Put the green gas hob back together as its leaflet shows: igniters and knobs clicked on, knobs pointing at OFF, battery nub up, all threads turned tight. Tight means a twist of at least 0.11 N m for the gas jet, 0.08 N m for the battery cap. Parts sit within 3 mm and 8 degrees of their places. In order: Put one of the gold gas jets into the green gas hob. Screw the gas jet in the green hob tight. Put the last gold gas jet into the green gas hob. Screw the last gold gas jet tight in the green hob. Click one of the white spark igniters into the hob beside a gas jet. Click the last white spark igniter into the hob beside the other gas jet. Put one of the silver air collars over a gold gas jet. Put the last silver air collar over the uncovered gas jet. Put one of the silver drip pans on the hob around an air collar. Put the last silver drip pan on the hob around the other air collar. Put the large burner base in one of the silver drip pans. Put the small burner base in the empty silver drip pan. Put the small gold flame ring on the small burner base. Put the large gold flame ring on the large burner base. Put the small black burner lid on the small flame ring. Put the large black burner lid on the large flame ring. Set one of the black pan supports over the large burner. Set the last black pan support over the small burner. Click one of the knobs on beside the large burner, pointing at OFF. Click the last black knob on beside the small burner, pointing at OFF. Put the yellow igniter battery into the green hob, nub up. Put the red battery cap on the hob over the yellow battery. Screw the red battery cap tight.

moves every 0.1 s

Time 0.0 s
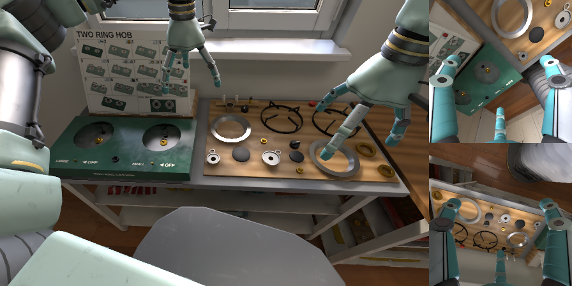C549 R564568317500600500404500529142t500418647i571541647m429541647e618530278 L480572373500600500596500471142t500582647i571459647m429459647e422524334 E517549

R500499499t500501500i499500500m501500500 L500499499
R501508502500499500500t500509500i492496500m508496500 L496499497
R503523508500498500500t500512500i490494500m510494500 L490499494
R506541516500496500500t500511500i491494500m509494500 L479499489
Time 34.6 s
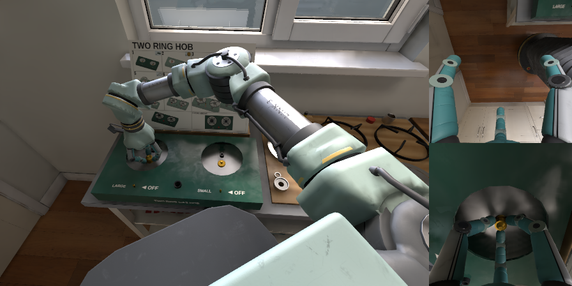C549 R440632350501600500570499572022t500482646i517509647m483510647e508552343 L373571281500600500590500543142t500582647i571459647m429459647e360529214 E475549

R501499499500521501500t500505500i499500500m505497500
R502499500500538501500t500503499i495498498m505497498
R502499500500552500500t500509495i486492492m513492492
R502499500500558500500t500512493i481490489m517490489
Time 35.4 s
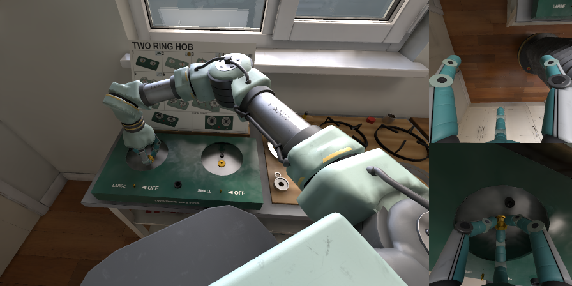C549 R440632350500600500594500467017t500485646i516508646m486508646e509555343 L373571281500600500590500543142t500582647i571459647m429459647e360529214 E475549

R502498499500561500500
R502498499500559500500
R502498499500549500500
R502498499500537500500
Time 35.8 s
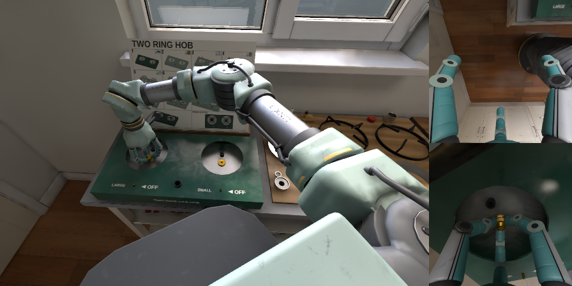C549 R440631350500600500549500413016t500484646i515507646m486508646e510558343 L373570281500600500590500543142t500582647i571459647m429459647e360528214 E475549

R502498498500528500500
R501498498500525500500
R501498498500525500500
R501498499500525500500
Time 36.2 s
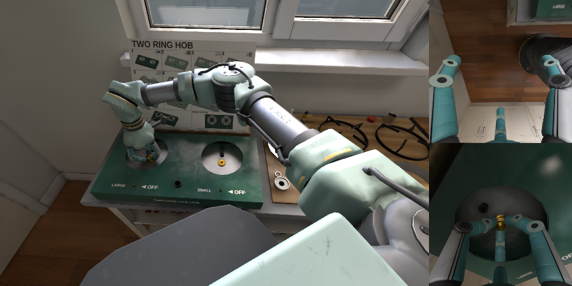C549 R440631350500600500517500401016t500484646i515507646m486508646e510560343 L373570281500600500590500543142t500582647i571459647m429459647e360528214 E475549

R501498499500524500500
R501498498500524500500
R502498498500524500500
R502498498500525500500i476491486m522489486
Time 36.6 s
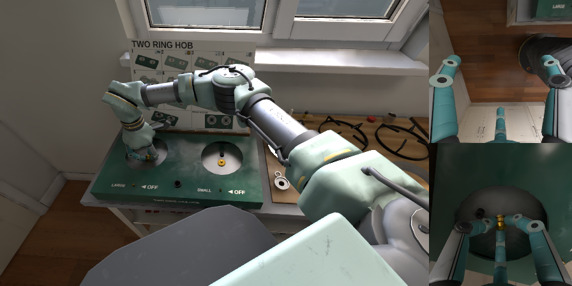C549 R440631350500600500486500401016t500484646i516507646m486508646e510561343 L373570281500600500590500543142t500582647i571459647m429459647e360528214 E475549

R502498498500525500500
R502498498500525500500
R502498498500524500500i476493486m520487486
R501498498500524500500
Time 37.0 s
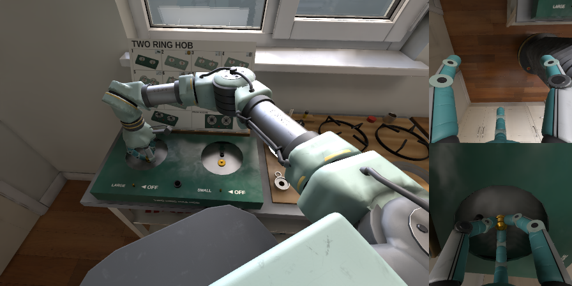C549 R440631350500600500457500410017t500484646i516506646m487510646e510562343 L373570281500600500590500543142t500582647i571459647m429459647e360528214 E475549

R501498498500525500500
R501498498500525500500i474494486m518484486
R502498498500525500500
R501498498500525500500
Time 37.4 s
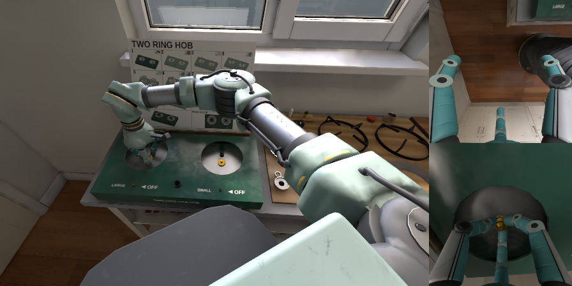C549 R440631350501600500432500427016t500484646i515506645m488512646e510564343 L373570281500600500590500543142t500582647i571459647m429459647e360528214 E475549

R501498499500525500500i477495487m517481486
R500498499500525501500
R501498499500525501500i476497488m515478486
R501498499500525500500
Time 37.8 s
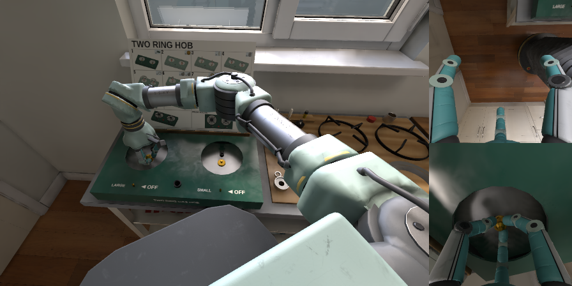C549 R440631349500600500413500451016t500484646i515504645m489513646e511566343 L372570281500600500590500543142t500582647i571459647m429459647e360528214 E475549

R501498500500525500500t501517491i476499488m514476486
R501498500500524500500
R501498500500516501500t501517491i476501488m513474486
R501498502501508500500t501518491i478502490m513473486
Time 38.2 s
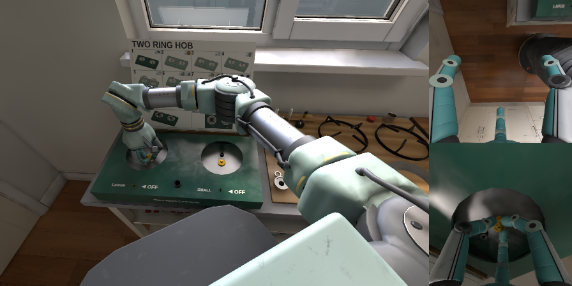C549 R440631349500600499403500477015t500484646i512503644m489514646e511567343 L372570281500600500590500543142t500582647i571459647m429459647e360528214 E475549

Rt501518490i479503490m513472485
Rt501518490i479504490m512471485
Rt501518491i482498491
R502498503500502501500t501519490i487493492
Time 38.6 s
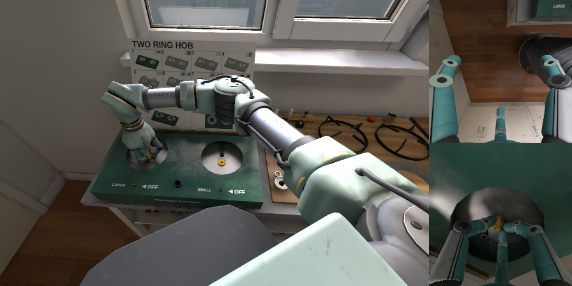C549 R440631349501600500402501479016t500482646i502513642m489512646e510567343 L373570282500600500590500543142t500582647i571459647m429459647e360528215 E475549

R503498502500509501500t501519490i498489497
R503498502500517500500i499489498
R503499502501522500500t500521489i500489498
R503500500500524500500i497487496m515479485
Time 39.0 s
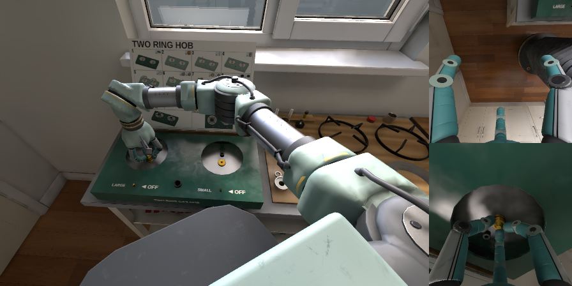C549 R440631349500600500400500495015t500481647i505512643m486506646e511568343 L373570282500600500590500543142t500582647i571459647m429459647e361528214 E475549

R504500500500524500500
R504500499500523499500t500522488i494486495m516484488
R503502498500516499500i491484492m515494492
Rt500510495i486485488m519503492
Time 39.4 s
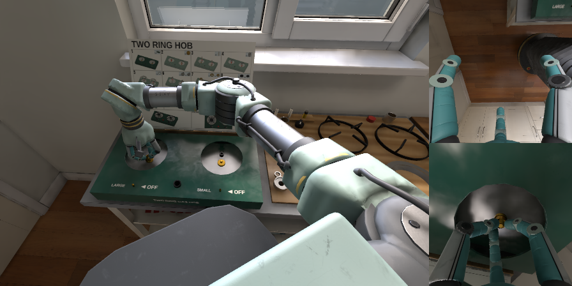C549 R440630350500600500402500522011t500489643i510511645m487493641e510569343 L373570281500600500590500543142t500582647i571459647m429459647e360528214 E475549

Rt500511495i484485488m520503492
hold
hold
R501502498499498500500t500510494i483486487m518501491
R501500498499494500500t500505497i488489492m513503495
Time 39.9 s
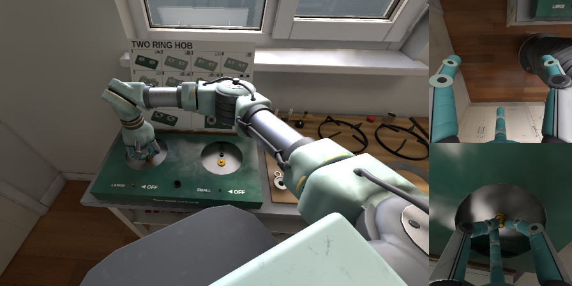C549 R440630350500600500403500524011t500489644i510512645m487494642e510569343 L372570282500600500590500543142t500582647i571459647m429459647e360528214 E475549

R501499498500476500500t500495501i500496498m502510501
R501498498500458500500t500488503i508501501m493515504
R501499498500443500500t500487503i512500502m491517505
R502500499500438500500t500488503i511501502m493514503
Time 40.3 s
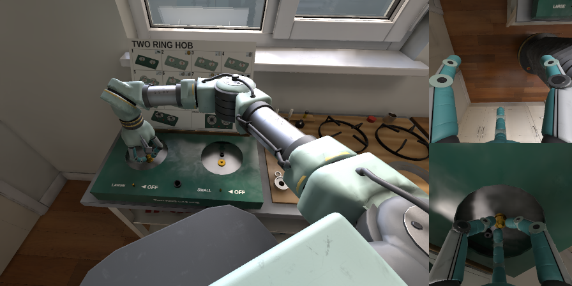C549 R440630350500600500402500482023t500479646i515512645m482506645e511566343 L372570281500600500590500543142t500582647i571459647m429459647e360528214 E475549

R502499500500436500500t500496501i505500501m497506501
R502499500500436500500m500502500
R501500500500436500500t500501500
R501501499500436500500t500501500
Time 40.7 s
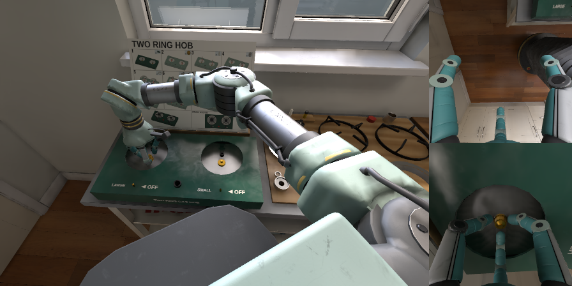C549 R440630350500600500444500417032t500475647i521512646m479512646e510562343 L373570281500600500590500543142t500582647i571459647m429459647e360528214 E475549

R501502499500436500500
R502503499500440500500
R502503499500458500500
hold
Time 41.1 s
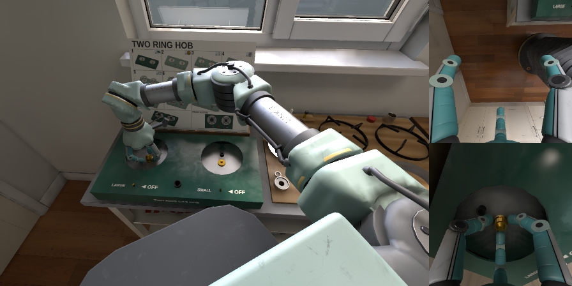C549 R440632350500600500513500401031t500476647i521512646m479512646e510559343 L373570281500600500590500543142t500582647i571459647m429459647e360528214 E475549

hold
hold
hold
R501498500500501500500t500506500i496498500m504498500
R501498500500502500500
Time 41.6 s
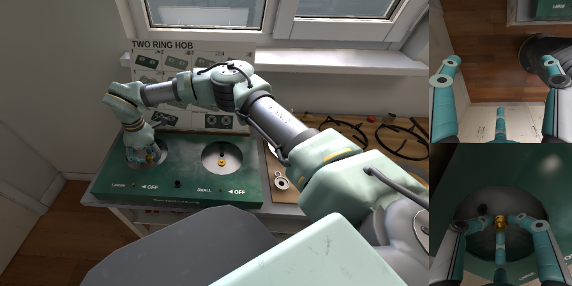C549 R440632350500600500517500401029t500477647i520511647m480512646e510559343 L373570281500600500590500543142t500582647i571459647m429459647e360528214 E475549

R501499499500503500500t500506500i496498500m504498500
R501499499500505501500t500506500i496498500m504497500
R502499499500509501500t500506500i496498500m504497500
R502498499499514501500t500501499i500500499m504497500
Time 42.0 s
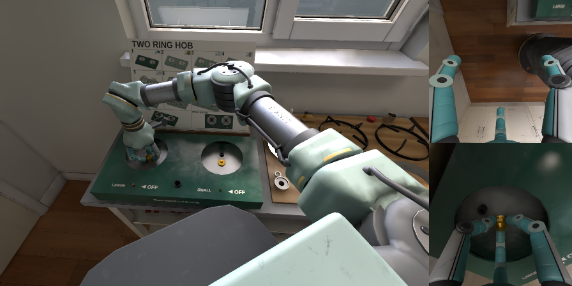C549 R440632350500600500511501401020t500483648i517510647m484509647e510559343 L373570281500600500590500543142t500582647i571459647m429459647e360528214 E475549

R502499498499519500500t500506497i494497497m505497497
R502499498500523500500t500513493i485492492m513492492
R502499499500525500500t500519490i479488488m519488487
R502498499500526500500t500521489i477488486m520486486
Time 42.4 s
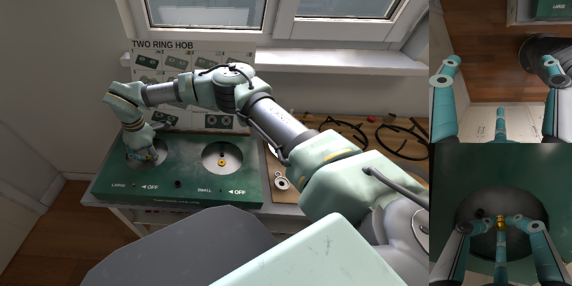C549 R440632350500600500485500401017t500484647i516508646m487510646e510560343 L373570281500600500590500543142t500582647i571459647m429459647e360528214 E475549

R502498499500526500500
R501498499500525500500m518483487
R501498499500525500500i477492487
R501498499500525500500i477494487m516480486
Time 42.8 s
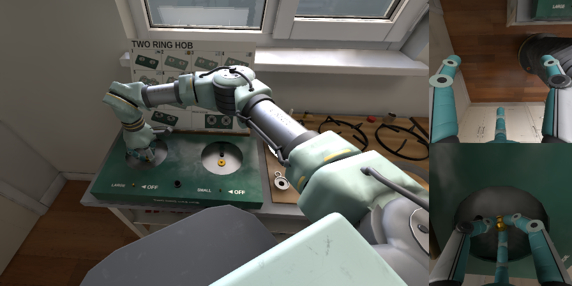C549 R440632350500600500455500411017t500485647i516504646m489513646e510562343 L373570281500600500590500543142t500582647i571459647m429459647e360528214 E475549

R501498498500525500500
R501498498500525500500i475497487m514477486
R501498498500526500500i474499487m514476486
R501498498500525501500i472500487e499509499
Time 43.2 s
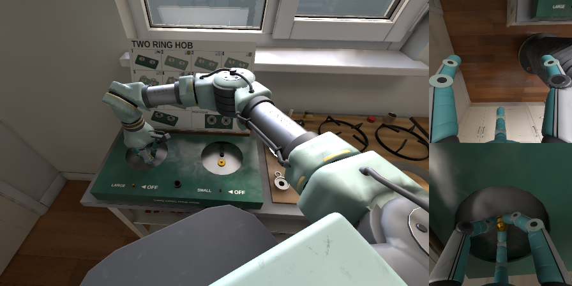C549 R441632350501600500430500428017t500485647i518502646m487511646e510563343 L373570281500600500590500543142t500582647i571459647m429459647e360528214 E475549

R501498498500517501500i472502487m516478486
hold
Ri474505488m516476485
hold
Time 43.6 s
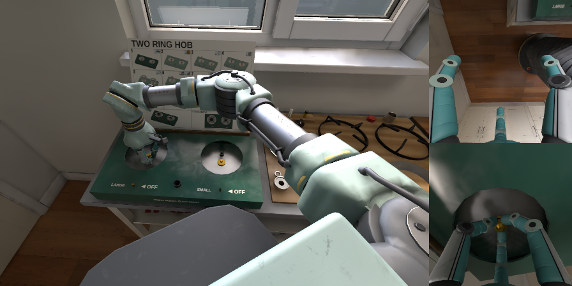C549 R441631350500600500420500439016t500485647i515501645m486512646e511564343 L372570281500600500590500543142t500582647i571459647m429459647e360528214 E475549

Rt501519490i474507489m516474485
Rt501514493i480503492m515482489
Rt500505498i494500498m505493497
R500497499t500499500i501500500m499500500
R500497499t500498500i502501500m498501500
R501493499t500497500i502503500m497501500
R506481499t500497499i502503500m496502500
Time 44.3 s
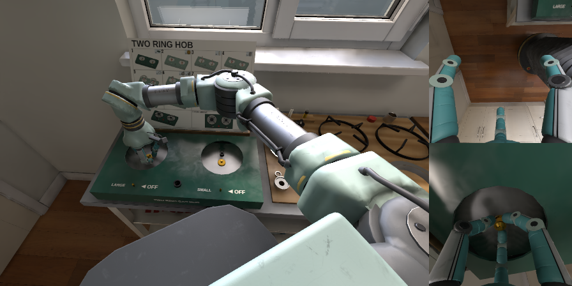C549 R441630349500600500420500440023t500481647i518502645m484513646e511564343 L372570281500600500590500543142t500582647i571459647m429459647e360528214 E475549

R516468500500499500500t500493499i505507500m495501500
R538465500500491500500i503508501m496499500
R560471499500482500500t500497500i502507501
R576482499500474500500i500505501m498499500
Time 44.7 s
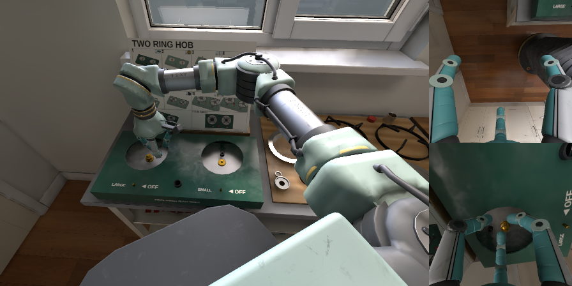C549 R455619350500600501429500430032t500475646i521510646m480513646e523557348 L373570281500600500590500543142t500582647i571459647m429459647e361528214 E475549

R581490499500469500500
R582496498499464499500
R582498498499460499500
R581499498499457499500
